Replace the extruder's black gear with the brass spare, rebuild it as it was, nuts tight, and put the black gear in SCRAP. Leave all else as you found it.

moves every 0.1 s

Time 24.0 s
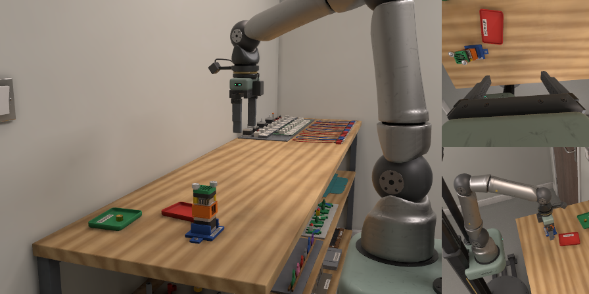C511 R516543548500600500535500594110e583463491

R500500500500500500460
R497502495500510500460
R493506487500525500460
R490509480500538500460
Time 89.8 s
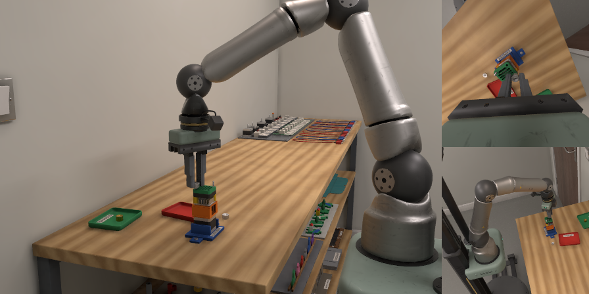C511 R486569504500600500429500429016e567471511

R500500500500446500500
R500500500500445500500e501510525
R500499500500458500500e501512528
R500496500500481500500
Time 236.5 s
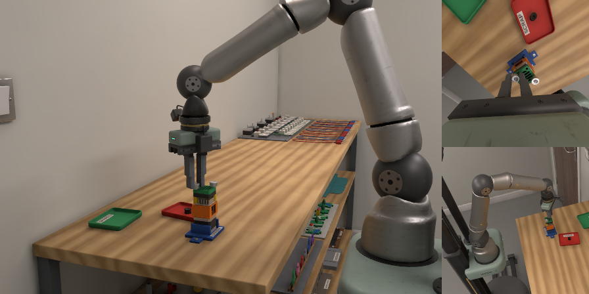C511 R486570504500600500585500553017e566468500

R500500500500554500500e499499496
R500500500500555500500
R500500500500555500500
R500500500500554500500
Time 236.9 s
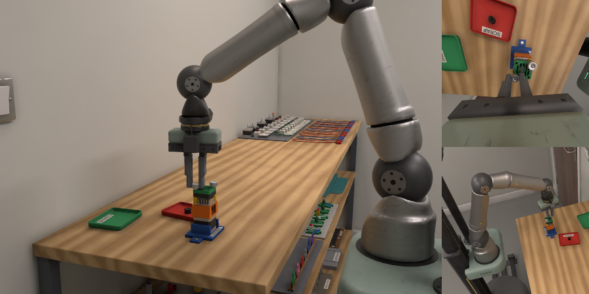C511 R486570504500600500596500472017e565468498

R500500500500554500500
R500500500500555500500
R500500500500555500500
R500500500500554500500
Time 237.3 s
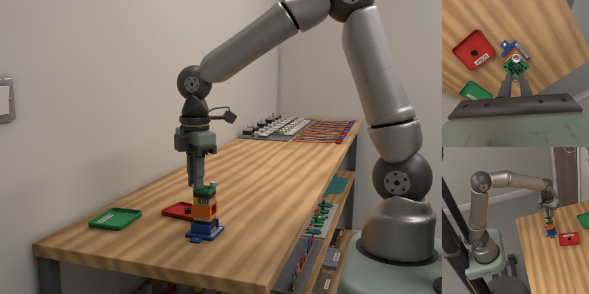C511 R486570504500600500543500410017e565468495

R500500500500541500511
R500500500500520500500
hold
hold
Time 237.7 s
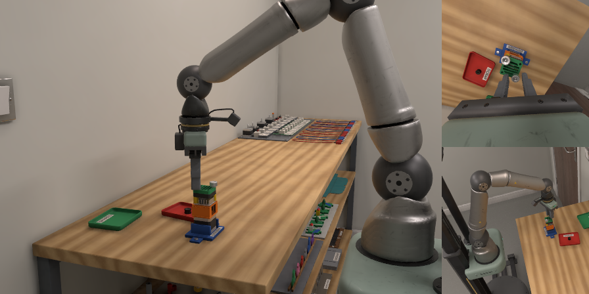C511 R486570504500600500507500400028e565467494

R500500500500487500500
R500500500500465500500e501501507
R500500500500450500500
R500500500500446500500
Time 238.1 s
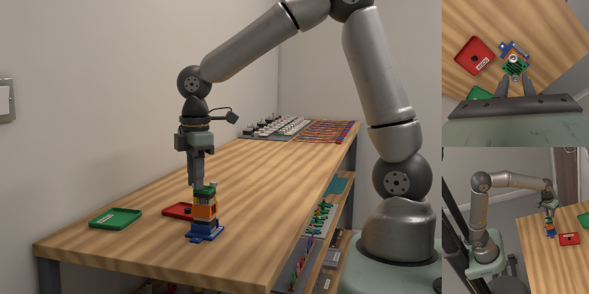C511 R486570504500600500550500413028e565468496

R500500499500446500500
R500500500500446500500
R500500500500445500500
R500500500500445500500
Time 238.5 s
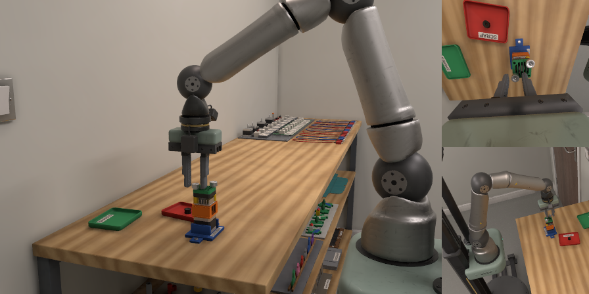C511 R486570504500600500598500479028e566468498

R500500500500446499500e501502510
R500500500500446499500
R500500501500445500500
R500500500500445500500
